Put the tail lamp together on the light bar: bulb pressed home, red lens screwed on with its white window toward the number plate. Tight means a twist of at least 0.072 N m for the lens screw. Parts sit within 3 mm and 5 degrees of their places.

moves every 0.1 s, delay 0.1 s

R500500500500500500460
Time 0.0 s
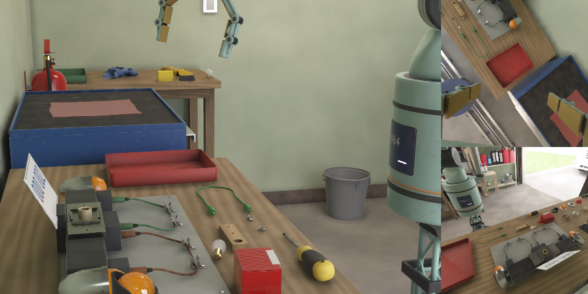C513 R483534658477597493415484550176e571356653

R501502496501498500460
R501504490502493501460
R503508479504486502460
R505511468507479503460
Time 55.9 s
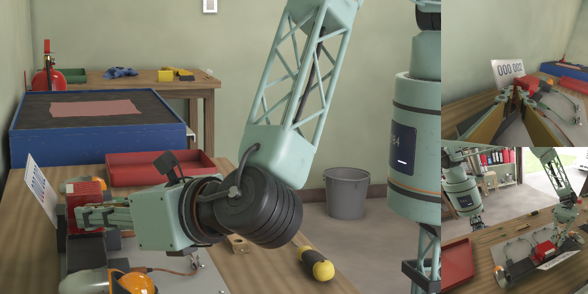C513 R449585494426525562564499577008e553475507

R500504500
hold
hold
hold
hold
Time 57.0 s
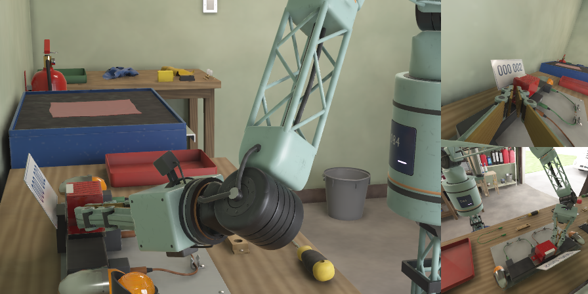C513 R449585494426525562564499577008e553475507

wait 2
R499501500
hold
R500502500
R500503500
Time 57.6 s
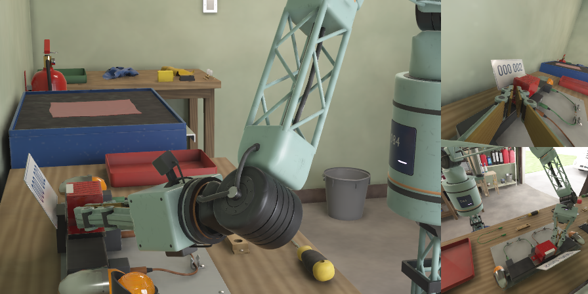C513 R449585494426525562564499577008e553475507

hold
R500504500
hold
hold
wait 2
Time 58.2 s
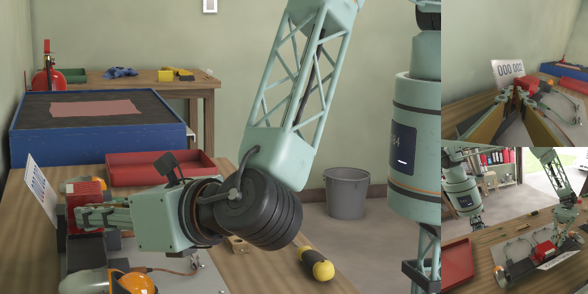C513 R449585494426524562564499577008e553476507

R500503501
R500501500
R500500500
hold
R501499500
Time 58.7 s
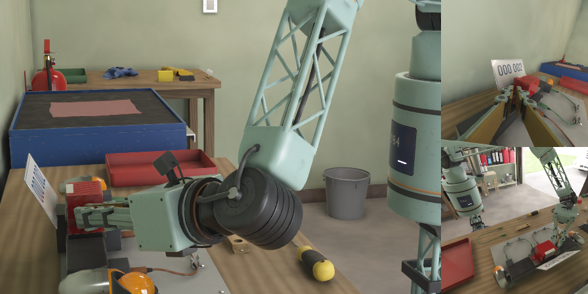C513 R449585494426525562564499577008e553475507

hold
R501500500
R500501500
R500501500
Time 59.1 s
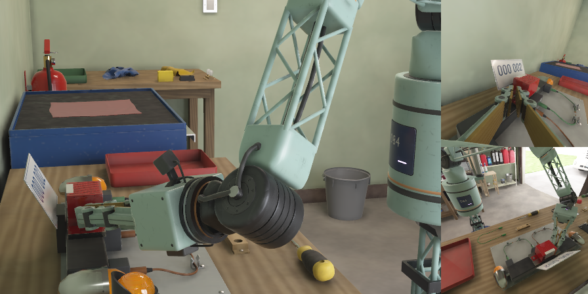C513 R449585494426525562564499577008e553475507

R500502500
hold
R500503500
R500504500
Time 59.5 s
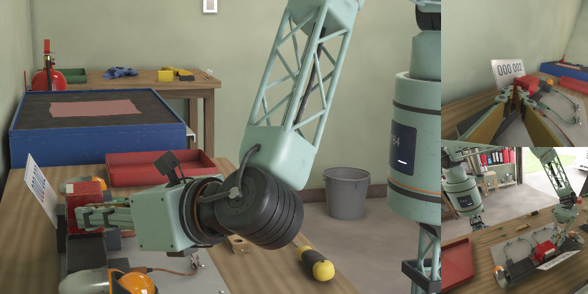C513 R449585494426525562564499577008e553475507

hold
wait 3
R500503500
R500501500
R499500500
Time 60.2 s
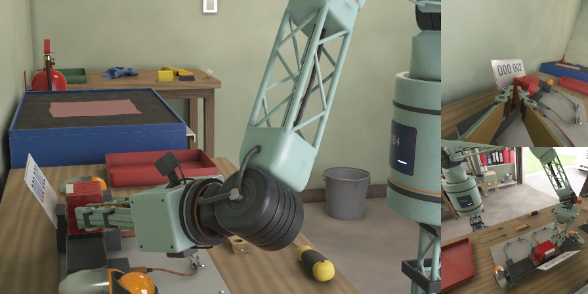C513 R449585494426525562564499577008e553475507

R499499500
R499499500
hold
R499501500
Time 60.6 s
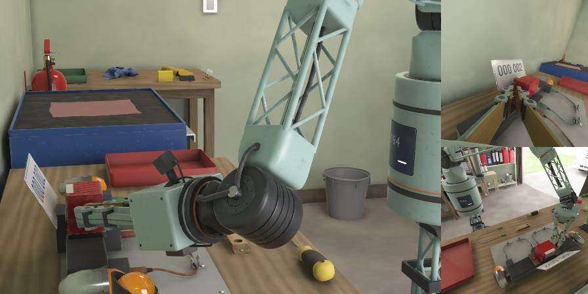C513 R449585494426525562564499577008e553475507

hold
hold
R500502500
hold
R500503500
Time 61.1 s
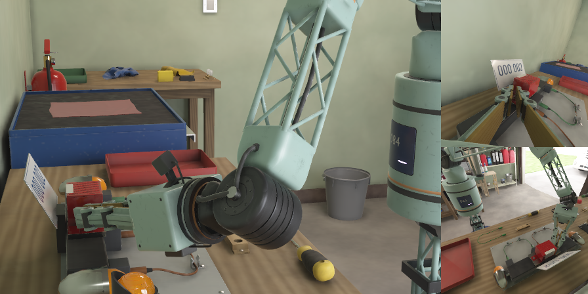C513 R449585494426525562564499577008e553475507

hold
R500504500
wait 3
R500502500
R500501500
R500500500
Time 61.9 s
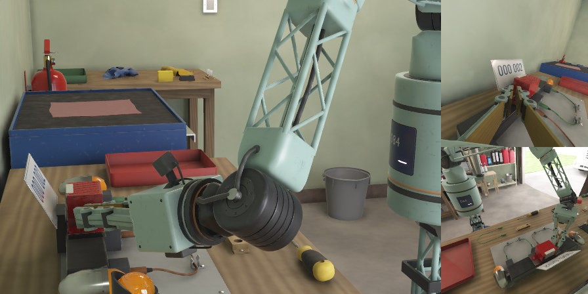C513 R449585494426525562564499577008e553475507

R500499500
hold
R501499499
R501500499
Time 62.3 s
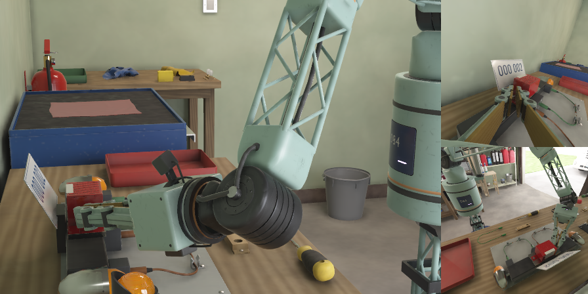C513 R449585494426525562564499577008e553475507

R500501499
R500502499
hold
R501502499
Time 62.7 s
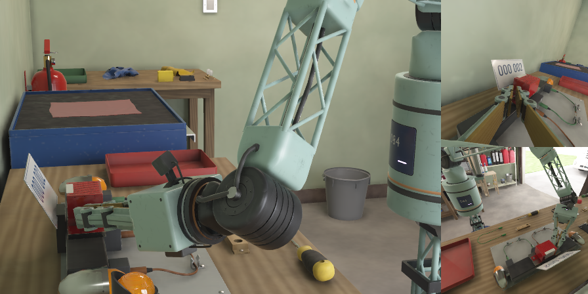C513 R449585494426525562564499577008e553475507

R501503499
hold
hold
hold
hold
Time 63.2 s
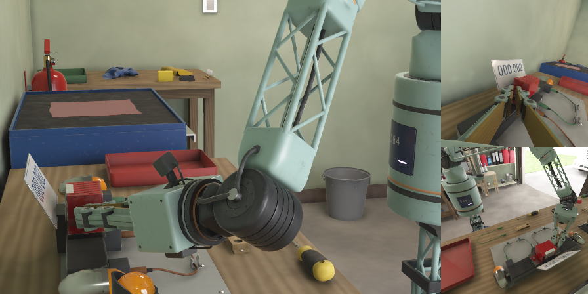C513 R449585494426524562564499577008e553476507

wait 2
R500501500
R500500500
R501499500
R501499501
hold
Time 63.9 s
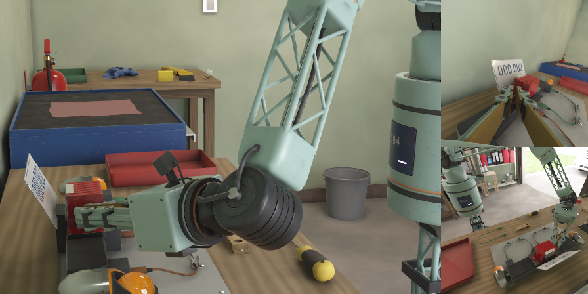C513 R449585494426525562564499577008e553475507

R500500501
R500500501
hold
R500501501
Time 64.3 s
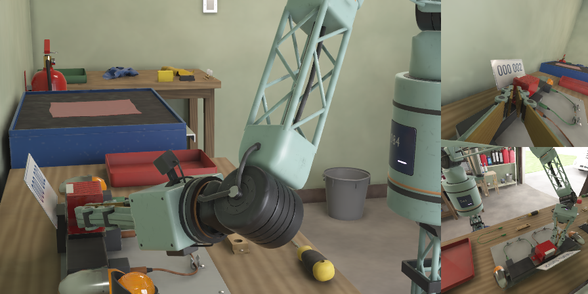C513 R449585494426525562564499577008e553474507

hold
R500502500
R500502500
R500503500
hold
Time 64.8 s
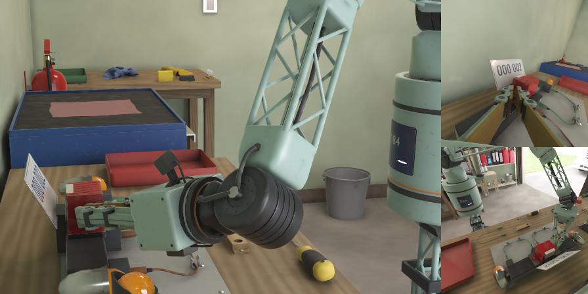C513 R449585495426525562564499577008e553475507

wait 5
R500501500
R500500500
R499499500
hold
